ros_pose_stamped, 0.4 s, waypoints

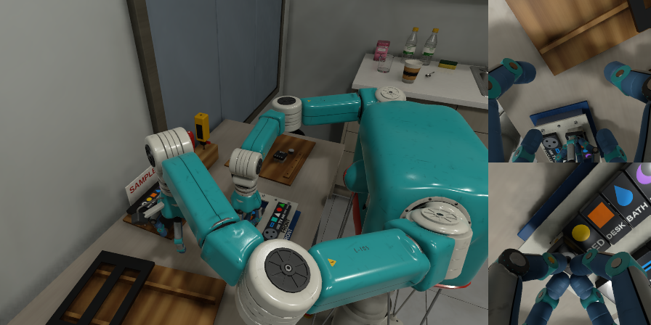R 424 80 93, 0 -1 -100, -98 21 -1, 8, tips 0 -12 121, 10 0 120, 0 9 120, -9 0 119. L 518 275 246, 0 0 -100, 96 26 0, 76, tips 0 45 123, 44 0 123, 0 -45 123, -44 0 123. Base. Camera 291 684 757, 18 -79 -59, -98 -22 0
right_pose: {position: {x: 0.4241, y: 0.0797, z: 0.0932}, orientation: {x: 0.629, y: -0.778, z: 0.007, w: 0.003}}
right_gripper: {position: 0.0084}
right_thumb: {thumb_x: 0.0000, thumb_y: -0.0125, thumb_z: 0.1206}
right_index: {index_x: 0.0097, index_y: 0.0000, index_z: 0.1196}
right_middle: {middle_x: 0.0000, middle_y: 0.0094, middle_z: 0.1198}
right_ring: {ring_x: -0.0092, ring_y: 0.0000, ring_z: 0.1195}
left_pose: {position: {x: 0.5177, y: 0.2750, z: 0.2461}, orientation: {x: -0.606, y: -0.795, z: 0.003, w: 0.001}}
left_gripper: {position: 0.0763}
left_thumb: {thumb_x: 0.0000, thumb_y: 0.0449, thumb_z: 0.1232}
left_index: {index_x: 0.0441, index_y: 0.0000, index_z: 0.1231}
left_middle: {middle_x: 0.0000, middle_y: -0.0448, middle_z: 0.1231}
left_ring: {ring_x: -0.0443, ring_y: 0.0000, ring_z: 0.1232}
base: {forward: 0.0000, left: 0.0000, turn_left: 0.000}

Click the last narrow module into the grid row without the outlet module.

right_pose: {position: {x: 0.4249, y: 0.0794, z: 0.0752}, orientation: {x: 0.629, y: -0.778, z: 0.007, w: 0.003}}
right_gripper: {position: 0.0212}
right_thumb: {thumb_x: 0.0000, thumb_y: -0.0175, thumb_z: 0.1231}
right_index: {index_x: 0.0170, index_y: 0.0000, index_z: 0.1226}
right_middle: {middle_x: 0.0000, middle_y: 0.0172, middle_z: 0.1229}
right_ring: {ring_x: -0.0172, ring_y: 0.0000, ring_z: 0.1235}
left_pose: {position: {x: 0.5176, y: 0.2749, z: 0.2462}, orientation: {x: -0.606, y: -0.795, z: 0.003, w: 0.001}}
left_gripper: {position: 0.0765}
left_thumb: {thumb_x: 0.0000, thumb_y: 0.0442, thumb_z: 0.1230}
left_index: {index_x: 0.0444, index_y: 0.0000, index_z: 0.1231}
left_middle: {middle_x: 0.0000, middle_y: -0.0451, middle_z: 0.1231}
left_ring: {ring_x: -0.0446, ring_y: 0.0000, ring_z: 0.1232}
base: {forward: 0.0002, left: 0.0000, turn_left: 0.000}
